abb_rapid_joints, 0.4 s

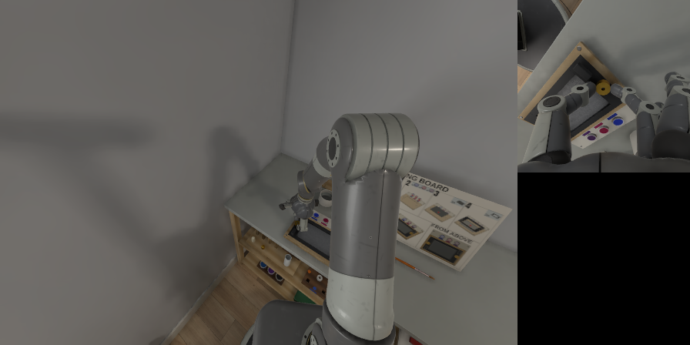R joints -8 28 -4 120 -4 36 -22, 519 39 51, 2 1 -100, 97 23 2, 24, tips 0 -26 176, 30 108 170, 0 22 179, -30 108 169. Torso joints 733. Base. Camera 23 167 808, 73 9 -68, 12 -99 0
MoveAbsJ [-8.4,28.0,-4.4,120.4,-4.4,35.7,-21.7], vmax, fine, tool0;
g_MoveTo 24.0;
Set_thumb [0.0,-25.6,176.0];
Set_index [30.3,107.9,169.5];
Set_middle [0.0,21.6,178.6];
Set_ring [-30.3,108.2,168.8];
Set_torso [732.7];
Set_base [0.0,0.0,0.0];

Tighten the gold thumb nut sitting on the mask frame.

MoveAbsJ [0.6,28.2,5.9,120.2,-13.1,36.2,-52.7], vmax, fine, tool0;
g_MoveTo 28.3;
Set_thumb [0.0,-26.1,176.0];
Set_index [30.3,115.7,164.1];
Set_middle [0.0,25.0,178.6];
Set_ring [-30.3,115.9,163.4];
